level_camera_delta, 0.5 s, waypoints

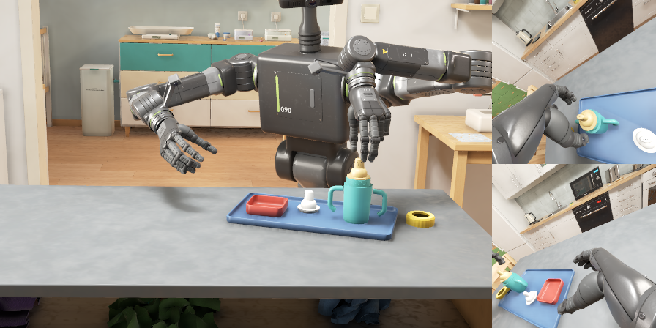R -86 406 1657, 85 47 -24, -28 0 -96, 90, tips 15 -6 125, 21 99 125, 4 99 125, -13 99 122, -28 99 105. L 258 365 1557, 0 100 0, -20 0 98, 72, tips 15 -3 124, 23 -90 125, 7 -90 126, -10 -41 66, -21 -39 60. Base. Camera 530, 1 25 97, 100 -2 0

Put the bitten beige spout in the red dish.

R500500500500500500499t500500500i500500500m500500500r500500500l500501500 L499528498500500500484t500491500i500507500m499507499r500500499l500500500 B500500500
